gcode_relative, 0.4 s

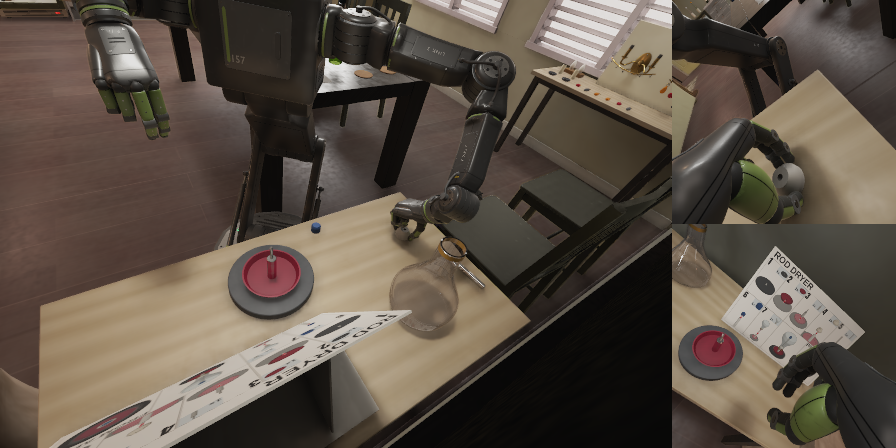R 445 -54 1088, 0 -1 -100, 74 67 -1, 19, tips 15 30 124, 24 64 125, 6 64 125, -10 40 66, -21 39 59. L 246 454 776, 0 0 -100, 75 67 0, 32, tips 15 -21 124, 24 -67 125, 6 -70 125, -10 -40 59, -21 -39 53. Base. Camera 869 276 1379, -70 -1 -71, -15 98 13

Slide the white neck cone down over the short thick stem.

T1 G91 G1 X-0.3 Y0.2 Z0.1 A0.0 B0.0 C0.0 S19.9
T2 G91 G1 X28.2 Y-37.3 Z47.2 A-0.1 B0.0 C2.3 S17.7
T2 M100 (thumb) 0.8 -1.0 0.0
T2 M100 (ring) -0.8 -1.6 -1.6
T2 M100 (little) -0.4 -1.1 -1.2
